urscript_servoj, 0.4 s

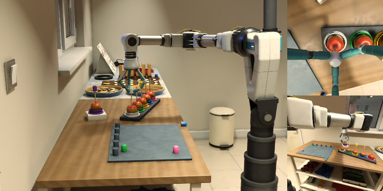R joints 87 63 -81 78 -94 92 -25, 573 -410 929, 0 0 -100, -77 -64 0, 21, tips 0 -17 166, 15 9 167, -14 8 168. Torso joints 338. Base. Camera 572 1597 1379, -3 -98 -22, -100 3 -1
servoj([1.5117, 1.1021, -1.4223, 1.3698, -1.6332, 1.6099, -0.4366])
rq_move(224)
set_thumb([0.000, -0.017, 0.166])
set_index([0.015, 0.009, 0.167])
set_middle([-0.014, 0.008, 0.168])
set_torso([0.338])
set_base([0.000, 0.000, 0.0000])

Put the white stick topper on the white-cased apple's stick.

servoj([1.5120, 1.1010, -1.4226, 1.3697, -1.6331, 1.6110, -0.4354])
rq_move(205)
set_thumb([0.000, -0.024, 0.166])
set_index([0.021, 0.012, 0.167])
set_middle([-0.021, 0.013, 0.168])
